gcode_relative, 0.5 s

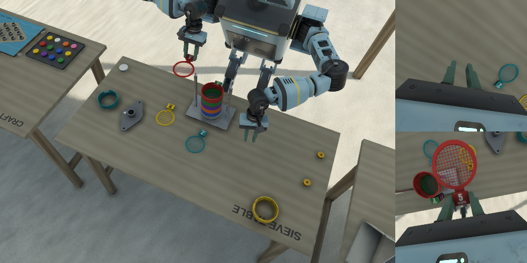R 426 -187 293, 26 0 -97, 1 -100 1, 35. L 620 186 141, 24 8 -97, 31 -95 -1, 24. Base. Camera 1297 248 1241, -48 -22 -85, -42 91 1

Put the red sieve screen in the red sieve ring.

T1 G91 G1 X-5.7 Y103.5 Z-8.7 A0.3 B0.1 C-0.1 S25.0
T2 G91 G1 X52.9 Y90.5 Z-39.7 A0.0 B0.0 C19.5 S24.1
